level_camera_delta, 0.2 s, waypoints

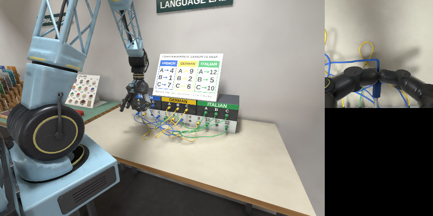R -138 336 839, -5 99 -9, -88 0 47, 0, tips 0 -13 158, 30 102 173, 0 9 161, -30 109 170. Base. Camera 501, -1 36 93, 100 2 0

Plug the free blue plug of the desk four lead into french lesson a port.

R480504524500491500500t500514491i500498501m500478485r500498501 B500500500
